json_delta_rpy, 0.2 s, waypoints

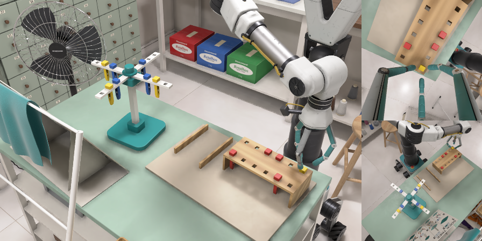R 428 220 118, 0 0 -100, -100 -9 0, 39, tips 0 -26 200, 22 13 200, -23 13 199. Base. Camera 1234 598 907, -52 -60 -61, -74 67 -2

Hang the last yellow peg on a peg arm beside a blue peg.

{"arm": {"position": {"x": 1.2, "y": -0.6, "z": -0.8}, "rotation": {"roll": 0.0, "pitch": 0.0, "yaw": -0.4}, "thumb": {"thumb_x": 0.0, "thumb_y": 0.1, "thumb_z": -0.1}, "index": {"index_x": 1.1, "index_y": 1.0, "index_z": 0.0}, "middle": {"middle_x": 0.0, "middle_y": 0.4, "middle_z": 0.0}}, "base": {"forward": 0.0, "left": 0.7, "turn_left": 0.0}}
